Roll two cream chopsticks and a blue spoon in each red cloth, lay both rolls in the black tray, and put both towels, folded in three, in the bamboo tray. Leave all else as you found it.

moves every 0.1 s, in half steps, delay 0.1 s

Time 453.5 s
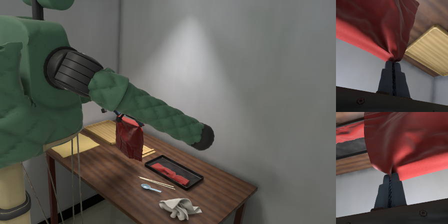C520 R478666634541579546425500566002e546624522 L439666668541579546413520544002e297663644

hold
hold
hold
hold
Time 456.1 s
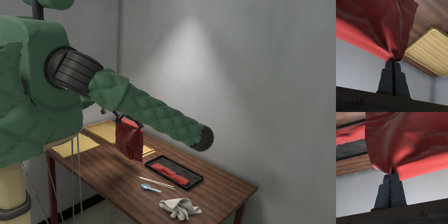C520 R477668633541578547425500566002e546626521 L438668667541579546413520544002e306682616

R479538470504500496500e490522489 L475536472505500497500
R477536467504502496500e489520492 L472534471505500497500
R476534465504502494500 L471532468505500497500
R473534464504500494500 L470532466505500497500
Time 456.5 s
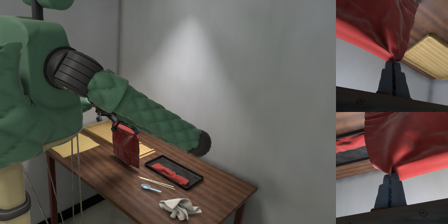C520 R472676627543576550425499566002e543631518 L433677661543576549413521545002e296681607

R473532464503500496500 L471532468506500499500
R473532464503500496500e488522490 L471530468506500499500
R476534465504502496500e487522491 L472532467505500497500
R476536465504502496500e486524489 L473534469505500497500
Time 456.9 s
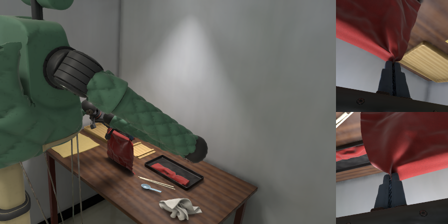C520 R466684620545573552424500566002e540637516 L427684654545573551414522546002e285680598

R477536467503500496500 L474536470505500497500
R477538467502500495500 L474538470505500497500e463486467
R477540467502500495500 L474538470505500497500e465486466
R475542468503500496500 L472538471e469488464
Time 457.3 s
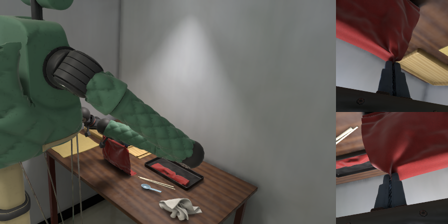C520 R460692614547570554425500566002e537642513 L422692648548570553414523546002e275677589

R478540469504502496500 L474540470504500500500e472488462
R478540469 L474540470506500499500e474488461
R478540469503500496500 L475538472505498497500e474488461
R478542469503500496500 L474538470505498497500e476488461
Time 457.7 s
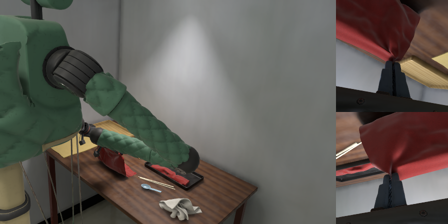C520 R455700608549568556425500566002e533647511 L416701642549568555415523547002e268673580

R478540469503500496500 L474536470505500497500e478488460
R477538467504502496500 L474538470
R477538467504502496500 L474536470504500498500
R477538467503500496500e480520492 L473538469505500497500
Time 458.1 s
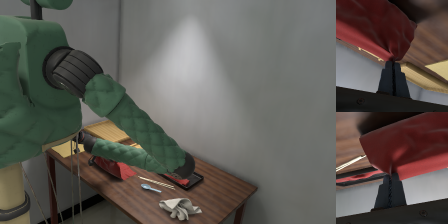C520 R449709602550565558425500566002e529653508 L411709635551565557415524547002e262670570

R476536465503500496500e481520494 L473536469506500499500
R476536465504500494500e479522493 L473536469505500497500
R476538465e477524489 L473536469505500497500
R474538466503500496500e477522489 L472536469505498497500
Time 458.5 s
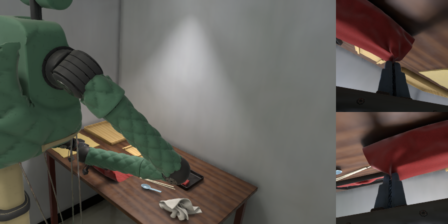C520 R444717595552561560425500566002e524658506 L405717629552562559416525548002e258667560

R476536465504502496500e477522489 L472536469505498497500
R476534465504502496500e475522490 L473532469505500497500
R478532469503500496500e478522491 L474532470
R480528472503500496500e480518492 L477528476504500500500
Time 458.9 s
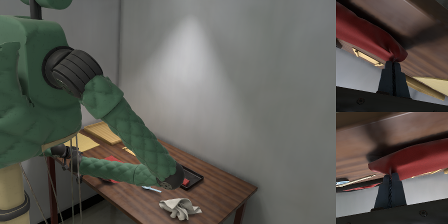C520 R438725589553558561425500566002e519663504 L400725622554558561417526549002e255663547

R484522477e483514493 L482520482504500498500
R489516483501502497500e487510495 L487514487504498498500
R495510489 L494506492
L496502497
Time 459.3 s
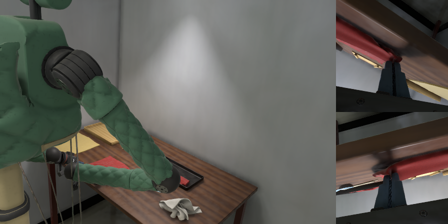C520 R434730584554556562425500566002e515666502 L396730618555556562417526549002e255661538

L498500501501500502500
hold
R500498496499500498510 L498498501501500502510
R499500494499500498505 L497498499501500502505
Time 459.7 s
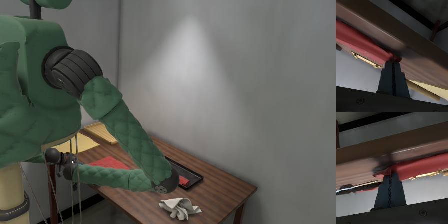C520 R434731584555556562425500566002e515666502 L396731618555556562417526549002e256661537

R499500494500500500508 L496498497502500499508
R496500493 L497498495
R496498493500500500511 L497498495500500500506
R497498495 L497498495
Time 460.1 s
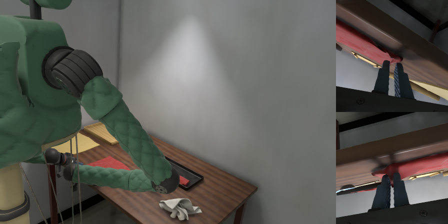C520 R434731583554556562425500566010e515666502 L395731617555556562417526550010e255660536

R498500496
L498498496
hold
hold
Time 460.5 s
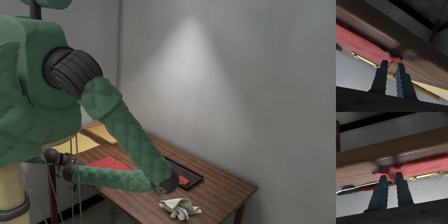C520 R433731583555557562425500566016e514667501 L394731617555556562417526550016e255660536

hold
hold
L501498497
R501498497 L503500496
hold
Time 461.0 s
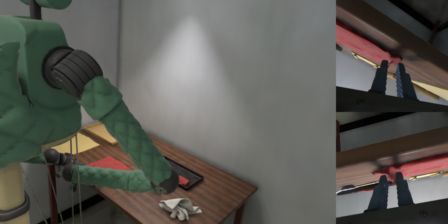C520 R433731583555556562425500566016e514667501 L394731617555556562417526550016e255660536

hold
hold
hold
hold
R489484487 L489484487
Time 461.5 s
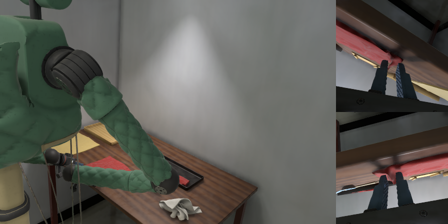C520 R434731583555556562425500566016e515667501 L395731617555556562417526550016e255660535

R482470478 L481468480501500502500
R493458481492496502500e517488503 L486456489495502509500e464482545
R508448494479492503503e536472509 L496448502490504516503e460492600
R525446505473490504500e548460507 L505446515487506520500e471502622
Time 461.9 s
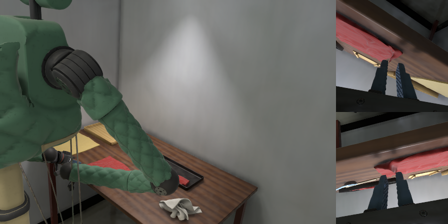C520 R431726579553558561424501565016e515666501 L392726614554558561417524550016e251657537

R534452506474488506500e551454504 L509452522486508522504
R539464503476488505500 L511464522488508521500
R538474501477486503500 L509474518489506519500
R539484498478482500500 L510482515491504513500
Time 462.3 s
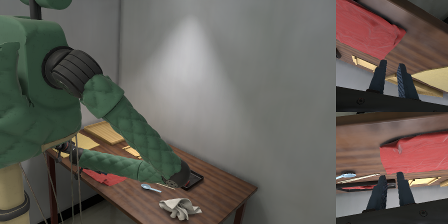C520 R438716581546572553418510557019e526657501 L394716619546571553416516552020e247658561

R539492498482478500500 L510488515493502508500
R542494499484476499500e552440501 L511492517493502508500
R545494500481476498500 L512494519493502508500
R547496499481476498500 L512494521493502508500
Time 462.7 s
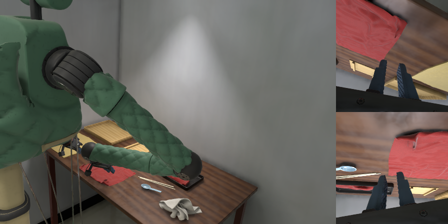C520 R447714581538579548411518541019e537645501 L396713622541578547416512553020e250661573

R547496499484478499500 L512494519495504507500
R548494498483478497500e541436498 L512492519495504507500
R546494498481476498500e540434500 L513494518493502508500
R548496498481476498500e539434498 L513494518493502508500
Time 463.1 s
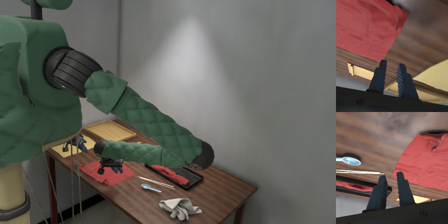C520 R458713581531585543405524522019e546632499 L399713627538583542417510555020e254663581

R553498498481476498500e536436496 L512494519495502507503
R551496499484476499500e532436497 L512494519495502507500
R551496499484478499500 L513496518493502508500
R554496500481478498500 L514496520493502508500
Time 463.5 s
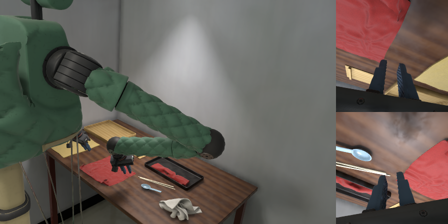C520 R469713581524590537403526500019e554618498 L402712632533586538417508555020e259666589

R551496499481476498500 L514496520495502507500
R553496498481476498500 L512496521495504507500
R551496499483478497500e521440510 L512496519493504508500
R551498499483478497500 L512496521493502508500
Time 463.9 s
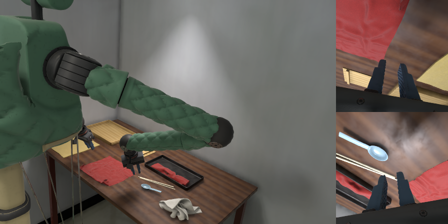C520 R481713581520594528406526479019e559606498 L405712636529590533418505557023e265669596

R551498499483476497500 L512496521495502507500e533510540
R552498501485474501500 L512498521495502507500
R550500502487474502500e511466486 L512498521494504505500
R549502500490474503500e506484472 L512498521494504505500
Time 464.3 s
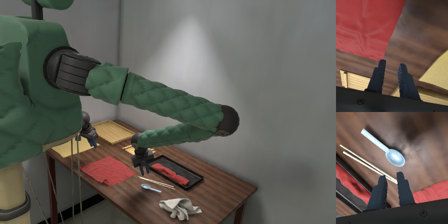C520 R492713581516597519412523459019e563594499 L408712641524593528419503558023e271671603

R549506500490472503500e506482481 L512498521496504504503
R552510501490472503500e505490478 L512500521496504506500
R550514502491472504500e501496484 L511502522495504507500
R550518502491472504500 L512502523494502505500
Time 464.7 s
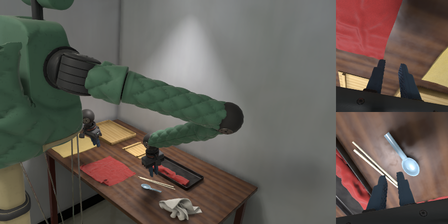C520 R504715582511598515422517440019e564590493 L411712646521595524421502561026e277672609

R551516504492472502500e503488505 L513502522496502504500
R550518502492472502500e500494509 L512502523496504504500
R550520502490474503500e500500504 L512504523494504505500
R553522503490472503500e497512499 L512504523495504507500
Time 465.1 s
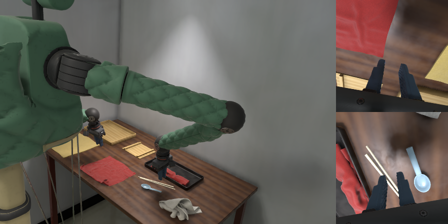C520 R515720582505599510436511424019e565588492 L415713651517597519422501563026e282673614

R552524501492472502500 L513504522496504506500
R547522501492474502500 L511504522496504504500
R542518504492478502500 L509504518496502504500
R533514504495482503500 L507502514497502504500
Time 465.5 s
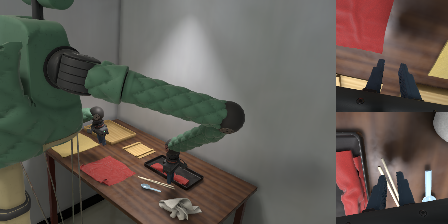C520 R527725583502600503453504412019e564589493 L418715656513598515424500565026e288674619

R523508502496488502500e497512508 L505500511
R511502499e496516502 L500500504498502501500
R501500497499498498500 L497498499
L497496499500500500500
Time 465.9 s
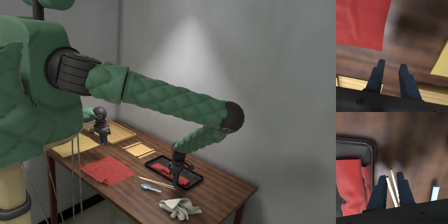C520 R533728583500600500462500408019e564589494 L419715659511599513425500566026e291674621

hold
hold
hold
R496496500
L497498499
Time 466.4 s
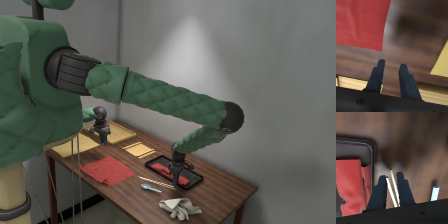C520 R533728584500600500462500407019e564590494 L419715659511599513425500566026e291674621

hold
hold
R497504499
R497512499500500500497 L498498501
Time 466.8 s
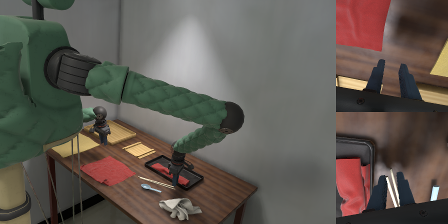C520 R532728584500600500462500407019e564590494 L419715659511599513425500566026e291674621

R497520499
R500522500
R500522500
R499520498
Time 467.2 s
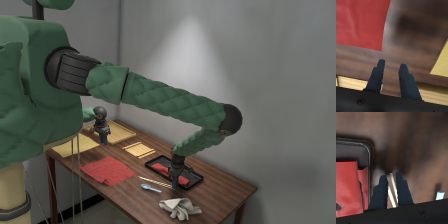C520 R532733584500600500462500407016e563592495 L419715659511599513425500566026e291674621

R499516498
R497508499
R497502499
hold
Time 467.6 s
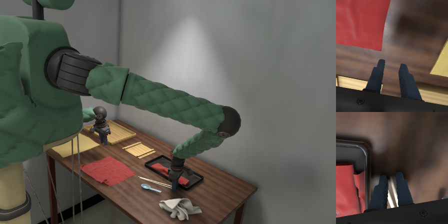C520 R532736584500600500462500407016e563595496 L419715659511599513425500566026e291674621

hold
R497498499500500500493
hold
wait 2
R497496499500500500497
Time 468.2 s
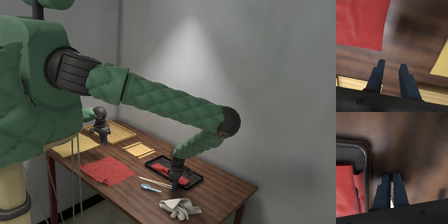C520 R532737584500600500462500407007e563595497 L419715659511599513425500566026e291674621

hold
hold
hold
R497482499500500500497
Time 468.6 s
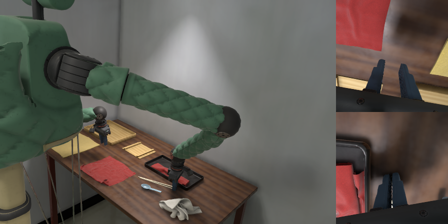C520 R532737584500600500462500407004e563595497 L419715659511599513425500566026e291674621

R495468498
R485458501500502500500e504480504
R473456504500506500500
R462460508500508500500 L497498499
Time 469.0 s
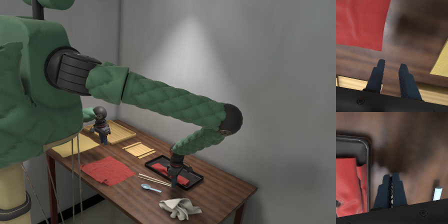C520 R530730584500600500461500408004e563592495 L419715659511599513425500566026e291674621

R456470511500508500500
R459478511500506500500
R468486507
R481492503500502500500
